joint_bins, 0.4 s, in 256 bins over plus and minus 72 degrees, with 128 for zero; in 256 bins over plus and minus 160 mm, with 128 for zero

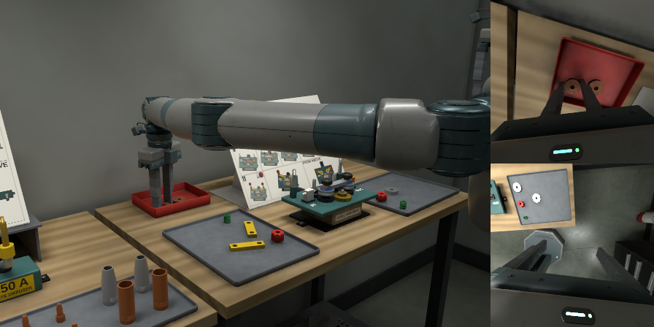R joints 124 63 -88 118 -60 110 -119, 433 -349 321, 0 0 -100, 0 -100 0, 128. L joints 88 43 -94 46 -87 84 -142, 747 522 18, 0 0 -100, 58 -81 1, 40. Torso joints 629. Base. Camera -433 881 499, 85 -44 -29, -46 -89 1

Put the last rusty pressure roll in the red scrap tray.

128 128 128 128 128 128 128 255 128 128 128 128 128 128 128 107 128 128 128 128
